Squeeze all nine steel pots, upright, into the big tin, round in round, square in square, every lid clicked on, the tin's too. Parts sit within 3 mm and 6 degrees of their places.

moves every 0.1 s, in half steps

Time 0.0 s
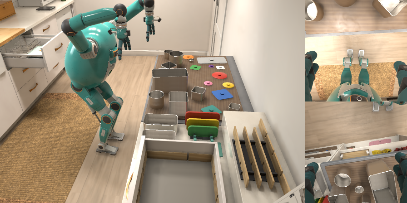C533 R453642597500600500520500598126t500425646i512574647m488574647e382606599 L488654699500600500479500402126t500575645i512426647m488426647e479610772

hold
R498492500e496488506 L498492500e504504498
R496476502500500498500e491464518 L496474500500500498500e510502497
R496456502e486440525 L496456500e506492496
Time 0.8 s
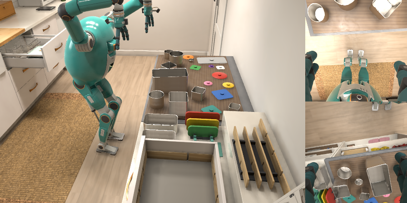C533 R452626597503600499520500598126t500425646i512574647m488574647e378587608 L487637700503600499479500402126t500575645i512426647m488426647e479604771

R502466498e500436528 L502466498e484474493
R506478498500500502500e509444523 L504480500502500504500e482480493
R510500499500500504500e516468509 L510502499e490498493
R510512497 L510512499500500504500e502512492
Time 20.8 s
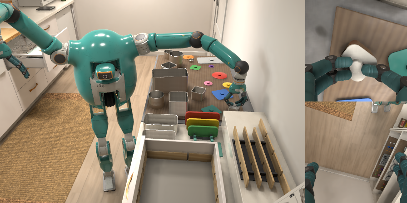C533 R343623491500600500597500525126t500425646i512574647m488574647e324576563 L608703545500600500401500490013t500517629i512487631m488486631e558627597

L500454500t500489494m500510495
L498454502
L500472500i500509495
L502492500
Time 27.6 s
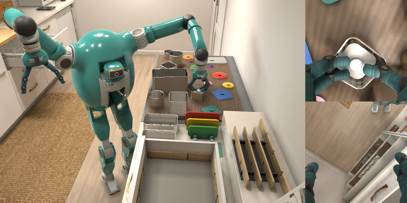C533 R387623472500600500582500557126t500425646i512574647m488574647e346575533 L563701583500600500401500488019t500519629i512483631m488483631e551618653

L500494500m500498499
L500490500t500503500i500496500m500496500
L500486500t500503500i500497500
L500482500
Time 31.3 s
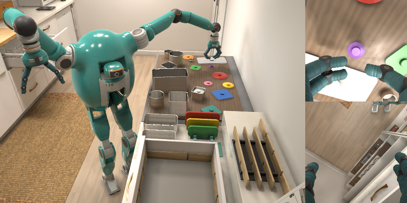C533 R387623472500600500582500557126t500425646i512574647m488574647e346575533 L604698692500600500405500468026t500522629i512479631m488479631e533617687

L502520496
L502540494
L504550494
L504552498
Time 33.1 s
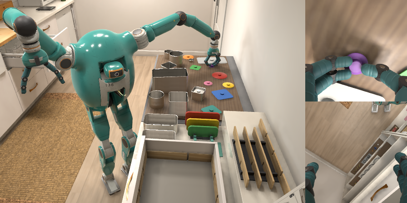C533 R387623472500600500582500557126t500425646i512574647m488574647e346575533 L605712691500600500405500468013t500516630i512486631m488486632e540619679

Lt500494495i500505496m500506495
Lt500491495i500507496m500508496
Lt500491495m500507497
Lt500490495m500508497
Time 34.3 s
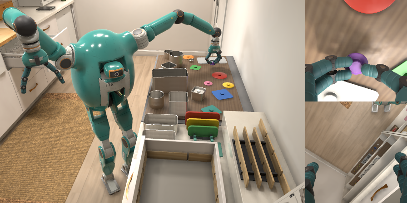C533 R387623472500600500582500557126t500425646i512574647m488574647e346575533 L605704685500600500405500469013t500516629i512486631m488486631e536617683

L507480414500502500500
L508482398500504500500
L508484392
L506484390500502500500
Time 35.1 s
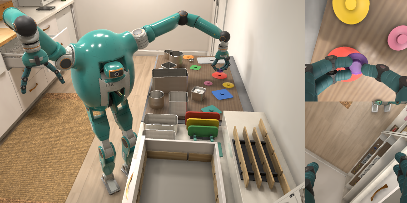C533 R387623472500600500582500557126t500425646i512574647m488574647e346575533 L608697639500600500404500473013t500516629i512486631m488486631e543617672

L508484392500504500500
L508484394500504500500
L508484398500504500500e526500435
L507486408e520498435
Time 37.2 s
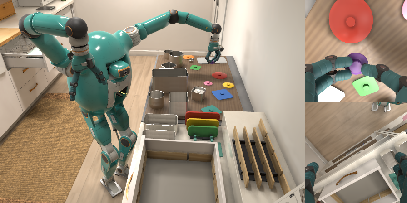C533 R438623463500600500556500583126t500425646i512574647m488574647e377575505 L597692671500600500418500443013t500516629i512486631m488486631e526618689

B506492573
B505493568
B505494562
B504495554
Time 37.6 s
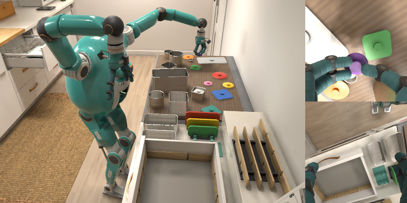C533 R468623466500600500537500593126t500425646i512574647m488574647e399575494 L579692703500600500432500427013t500516629i512486631m488486631e506618706

B503496545
B502496534
B502497522
B501499510
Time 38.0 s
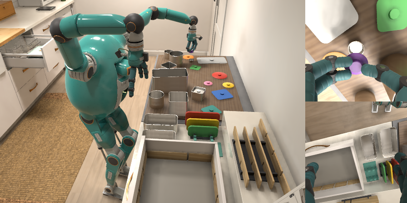C533 R482623471500600500527500596126t500425646i512574647m488574647e411575491 L567692718500600500440500420013t500516629i512486631m488486631e494618713

L500500500
hold
hold
hold
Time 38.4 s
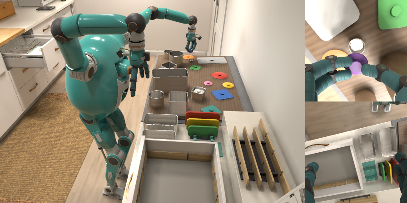C533 R483623471500600500527500596126t500425646i512574647m488574647e412575491 L567692719500600500440500420013t500516629i512486631m488486631e494618713

hold
hold
hold
L498516500
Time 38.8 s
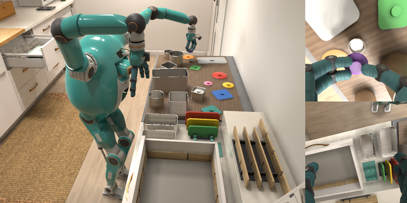C533 R483623471500600500527500596126t500425646i512574647m488574647e412575491 L567692719500600500440500420013t500516629i512486631m488486631e494618713

L498530500500502500500
L498524502
hold
hold
hold
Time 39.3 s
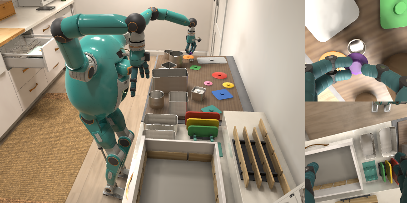C533 R483623471501600500527500596126t500425646i512574647m488574647e412575491 L566696719500600500440500420013t500516629i512486631m488486631e494619713

L506514494t500487493i500511494m500511494
L513530491t500487492i500511493m500512494
L513534491t500486491i500512493m500513493
L511528491
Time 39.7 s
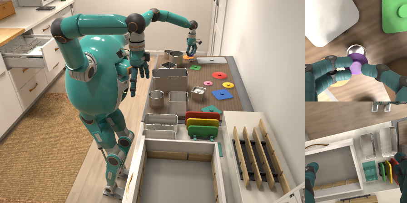C533 R483623471500600500527500596126t500425646i512574647m488574647e412575491 L568702717500600500440500420013t500516630i512487631m488486631e498622711

L504524494
L502520498
L500516500
L500514500
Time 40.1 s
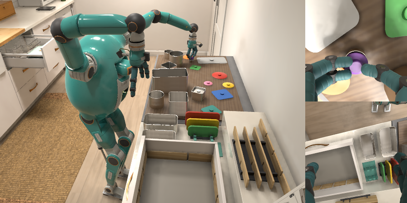C533 R483623471501600500527500596126t500425646i512574647m488574647e412575491 L569706717500600500440500420013t500516630i512487631m488486631e498623711

L500516500
L500518500
L500518500
L500522500
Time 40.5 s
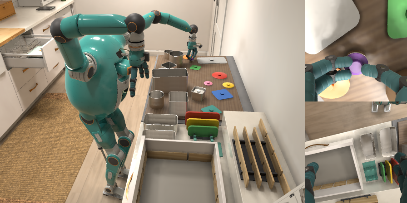C533 R483623471501600500527500596126t500425646i512574647m488574647e412575491 L569708717501600500440500420013t500516629i512486631m488486631e499624710

L500530500
L498534500
L498532500
hold
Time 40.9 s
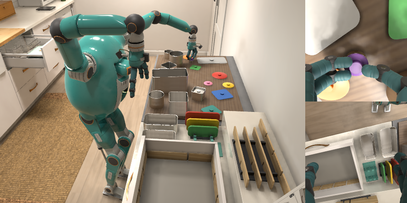C533 R483624470500600500527500596126t500425646i512574647m488574647e412575491 L569709716501600500440501420014t500517627i512486629m488486629e499625710

hold
hold
L498516500t500486494i500512496m500513495
L498502500t500487495i500511496m500512496
L498486498i500510496m500511496
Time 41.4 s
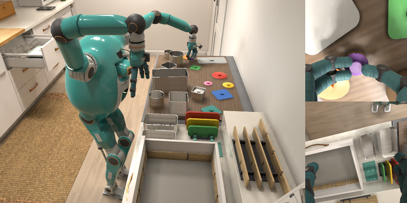C533 R483623471500600500527500596126t500425646i512574647m488574647e412576491 L569708716500600500440500420013t500517629i512487630m488486631e499625710

L498472494t500488495i500510496
L497460488
L491460475
L488466457500502500500i500509495
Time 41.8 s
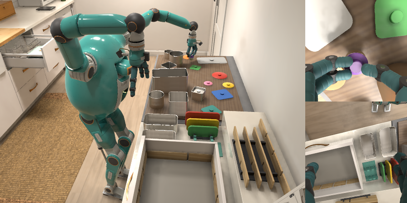C533 R483623471501600500527500596126t500425646i512574647m488574647e412575491 L568700712500600500440500420013t500517630i512487631m488486631e496621712

L483472441m500510495e486474505
L479472423500504500500t500489493e486472503
L475470410
L473468406498504502500
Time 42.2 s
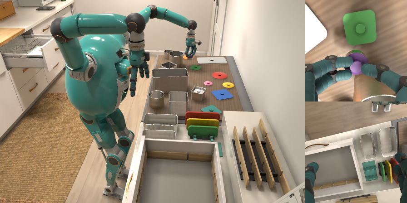C533 R483623471501600500527500596126t500425646i512574647m488574647e412575491 L563693695501600500438501422013t500517630i512487631m488486631e493615713

L474470404498504502500
L474468404
L472468402500502500500
L474468402500504500500
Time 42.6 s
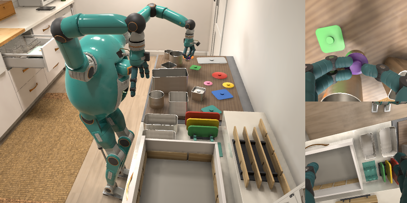C533 R483623471501600500527500596126t500425646i512574647m488574647e412575491 L557686674501600501436501423013t500517630i512487631m488486631e493613712

L474470404498504502500e519480477
L474468404498504502500
L474468404
L474466404500504500500
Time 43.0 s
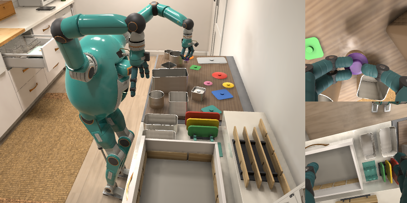C533 R483623471501600500527500596126t500425646i512574647m488574647e412576491 L551679653500600500434500425013t500517630i512487631m488486631e498609706

L472470404
L472474404498504502500i500508496m500509495e531476450
L474480402498504502500
L474490402500504500500
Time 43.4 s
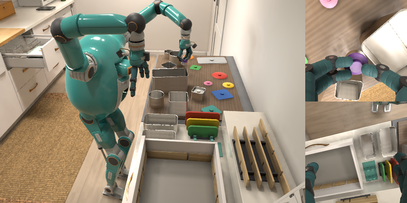C533 R483623471501600500527500596126t500425646i512574647m488574647e412575491 L544673631500600500431500427013t500517630i512487631m488486631e504604695

L472498400500504500500
L472500398
L472500400498504500500e530488426
L472500404e527488421
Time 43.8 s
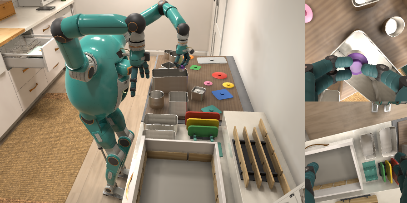C533 R483623471500600500527500596126t500425646i512574647m488574647e412575491 L538673609500600500429500429013t500516630i512487631m488486631e512602680

L473500408500504500500e523492423
L479510421e520500433
L482518435498502500500e515504443
L483538445e517516449
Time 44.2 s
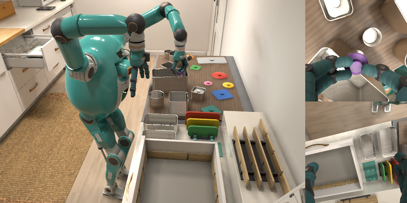C533 R483623471500600500527500596126t500425646i512574647m488574647e412576491 L533676592500600500428500430013t500516630i512487631m488486631e517601665

L485550447498502500500e517522449
L487564453e517528449
L488566459500502500500e515530453
L490556467e510526463
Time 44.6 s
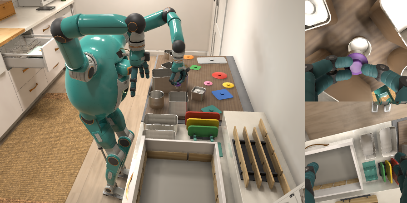C533 R483623471500600500527500596126t500425646i512574647m488574647e412575491 L530690582500600501427500431013t500516630i512487631m488486631e520607653

L491542477t500488492
L497522488
hold
L500500500498502500500
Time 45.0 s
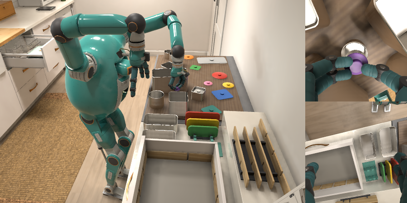C533 R483623471500600500527500596126t500425646i512574647m488574647e412575491 L530694580500600500427500432013t500516630i512487631m488486631e521610649

hold
L500500502500500500500
L502500502
L506502500
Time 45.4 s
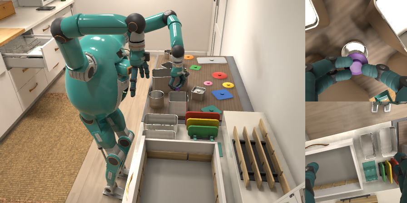C533 R483623471500600500527500596126t500425646i512574647m488574647e412575491 L530694580500600500427500432013t500516630i512487631m488486631e521610650

L508508500500500502500
L504516500
L500522500
L500532500
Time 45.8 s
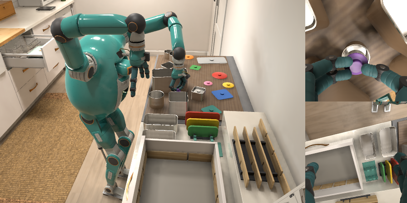C533 R483623471500600500527500596126t500425646i512574647m488574647e412575491 L531698580499600500427499432013t500516630i512487631m488486631e522612649

L500538500
L498530500
L500518500
L500512500
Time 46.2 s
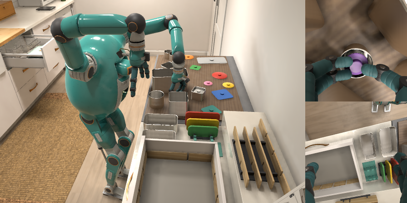C533 R483623471501600500527500596126t500425646i512574647m488574647e412575491 L531704580499600500427499432013t500516630i512487631m488486631e523615648

L500508500
L500504500
hold
hold
hold
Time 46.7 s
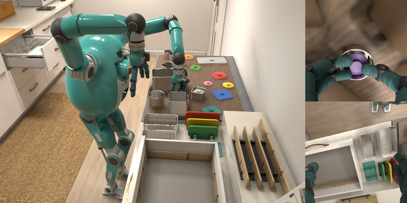C533 R483623471500600500527500596126t500425646i512574647m488574647e412575491 L531705580499600500427499432013t500516630i512487631m488486631e523616648

Lt500494496i500504499m500505498
Lt500499500i500501500m500501500
Lt500502500i500498500m500498500
Lt500503500i500497499m500497499
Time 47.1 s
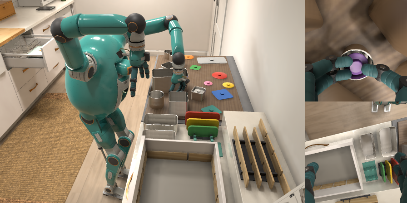C533 R483623471500600500527500596126t500425646i512574647m488574647e412575491 L531705580499600500427499432014t500517630i512486631m488486632e523616648

Lm500497500
Lt500501500m500498500
L500498500t500502500i500496500m500497500
L500494500
L500488500t500503499i500495500m500496499
